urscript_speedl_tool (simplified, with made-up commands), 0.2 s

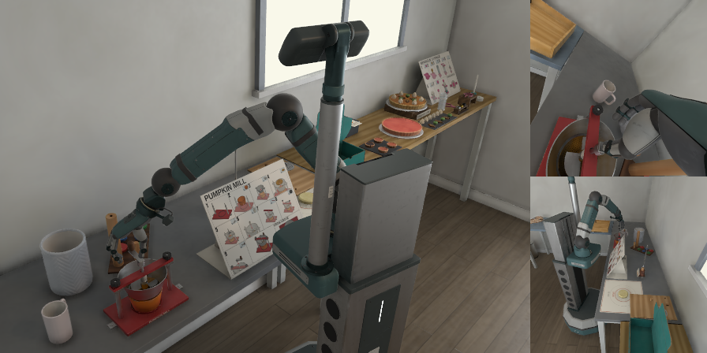R -350 848 1072, 0 100 0, -96 0 -27, 41, tips 15 19 125, 24 74 125, 6 74 125. Base. Camera 1039, 1 48 87, 100 -2 0

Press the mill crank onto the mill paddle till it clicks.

speedl(in_tool([-0.008, 0.008, 0.026, 0.00, 0.00, 0.00]), a=5)
rq_move(147)
set_thumb([0.000, 0.000, 0.000])
set_index([0.000, 0.000, 0.000])
set_middle([0.000, 0.000, 0.000])
set_base([0.000, 0.000, 0.00])
